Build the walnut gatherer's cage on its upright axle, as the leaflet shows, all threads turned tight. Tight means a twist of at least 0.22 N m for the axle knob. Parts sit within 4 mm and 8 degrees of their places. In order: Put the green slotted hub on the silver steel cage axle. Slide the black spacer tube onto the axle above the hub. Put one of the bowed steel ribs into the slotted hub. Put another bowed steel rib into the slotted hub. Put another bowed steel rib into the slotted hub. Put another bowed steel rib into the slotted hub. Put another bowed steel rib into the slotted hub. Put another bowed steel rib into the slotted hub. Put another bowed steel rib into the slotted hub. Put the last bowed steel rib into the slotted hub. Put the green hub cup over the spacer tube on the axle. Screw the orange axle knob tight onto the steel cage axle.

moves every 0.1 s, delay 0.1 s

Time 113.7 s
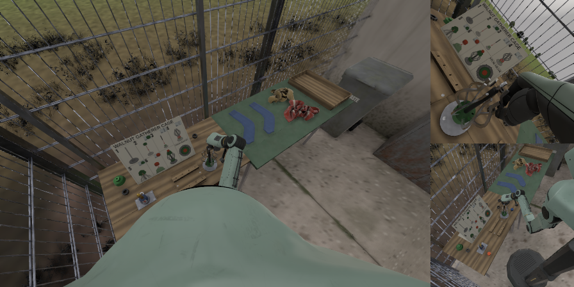C556 R497707381500598520421487560000t520548648i522565650m508554576r486552567e504661272

hold
hold
hold
R501500502495498503500
R502500504491496506500
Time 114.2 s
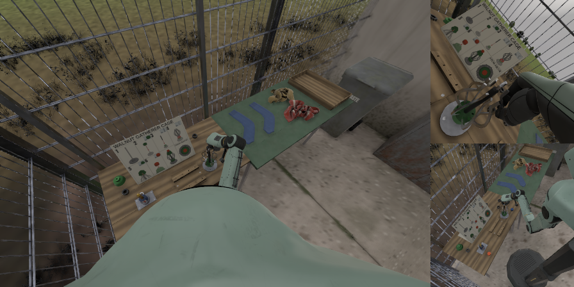C556 R497707381498598517421488560000t520548648i522565650m508554576r486552567e505661274

R501500504492497505500
R500502502496499502500
R499504500498500501500
R498504499
R499505500
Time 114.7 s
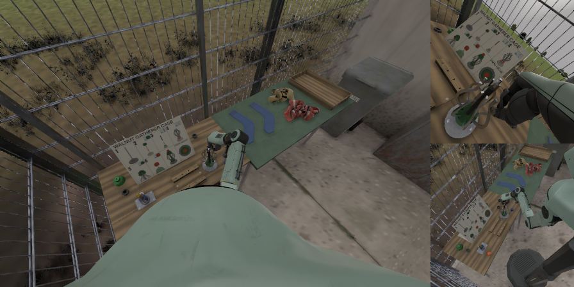C556 R497708381492599509420488558000t520548648i522565650m508554576r486552567e507659280

R500506501
R500504501
R500502500
hold
hold
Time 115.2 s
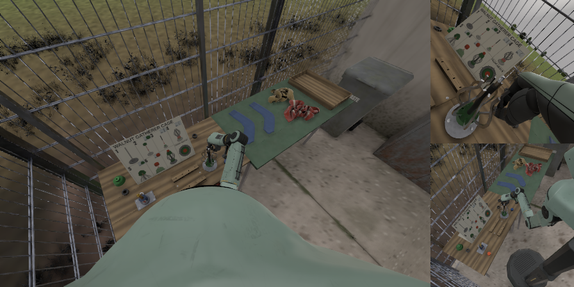C556 R497711381492599509420488558000t520548648i522565650m508554576r486552567e507659279

hold
hold
R500503500
R500506500
R500505500
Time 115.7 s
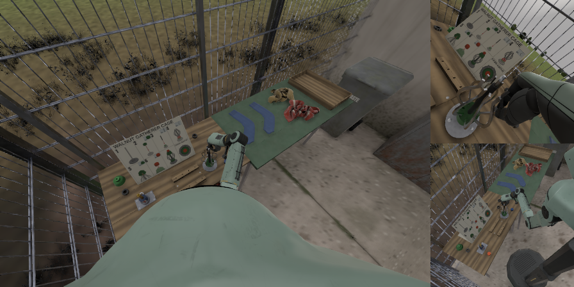C556 R497712381492599509420488558000t520548648i522565650m508554576r486552567e507659279

R500503500
R499502501501497500500
R497502501500493500500
R496500503500490500500
R495500503500488500500
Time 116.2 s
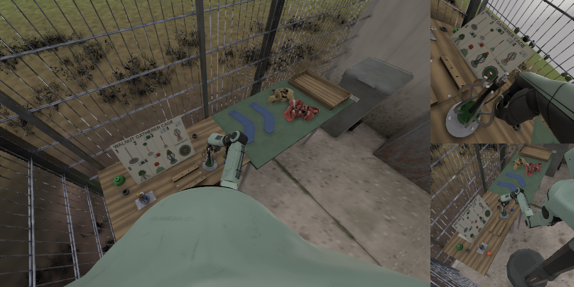C556 R496713382491599509415488551000t520548648i522565650m508554576r486552567e508657283

R494500503500487500500
R494500502500487500500
R495500501500488500500
R495500501500490500500
R497500501499494500500
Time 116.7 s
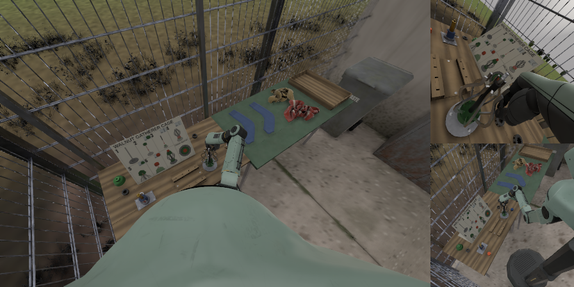C556 R493713383490599507405488530000t520548648i522565650m508554576r486552567e509653291

hold
hold
R500501500t502510497i502488496
Rt501503499i501496499
R500501500t500499500i500501500
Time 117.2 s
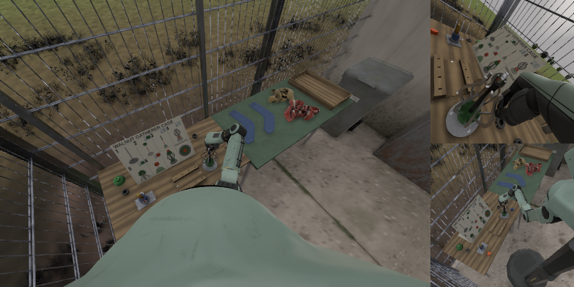C556 R493713383490599506405488528000t520547649i522566651m508554576r486552567e509652293

hold
hold
Rt501499500i500501500
R500499501t500497500i499503500
R501497503t500493500i499507499m500498503r500498503
R501493507m500499504r500497507
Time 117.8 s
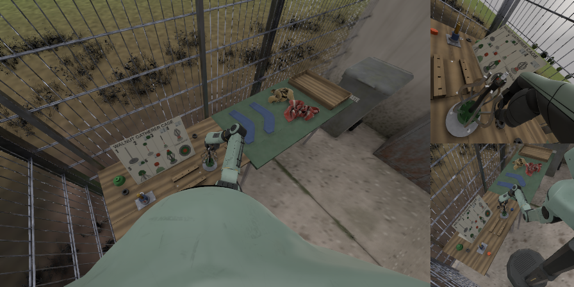C556 R493713384490599506405488528000t520543649i521569650m508554577r486551568e509652293

R502490511t500497500i500504500m500499509r500497508
R503487516m500501506r500499507
R503486517m500500503r500500505
R502488515i500499500m500500503r500500504
R502492510t499500500
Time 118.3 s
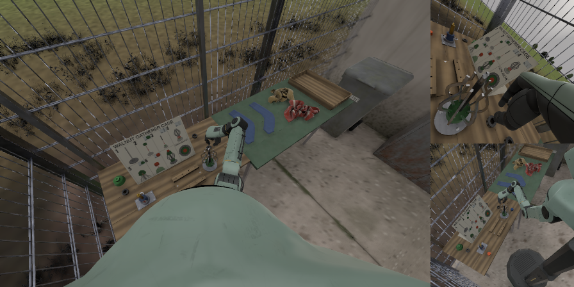C556 R494706391490599506405488528005t520539649i521573650m508553585r486549578e511647301

R501495505
Rm499500503
hold
Rm500500502
R498500500501499500500t500498500i499502500
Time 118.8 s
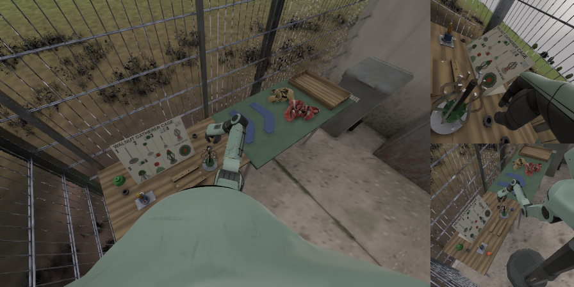C556 R494705393490599506405488528004t519539649i521573650m508553589r486548580e511646302

R489497498505497499500t500495500i499505500
R478492495510495498500t500492500i499508500
R465489490514494497500t500490500i499510500
R455487486515493497500t500489500i499511500
R450488483514493497500t500489500i499511500
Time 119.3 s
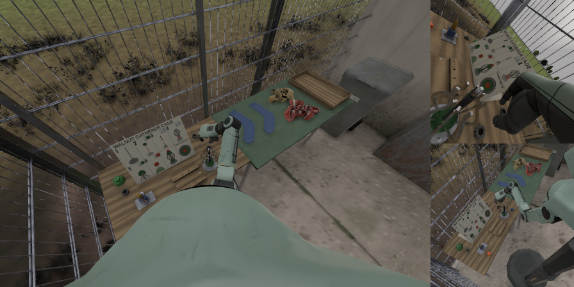C556 R480700390493597524402488517021t519528649i520584650m508553589r486548580e504654291

R450490483511494498500t500489500i499511500
R451492483508495499500t501489500i500511500
R452492482506497500500t500489500i500511500
R452493480504498500500t500489500i500511500
R451494479502498500500
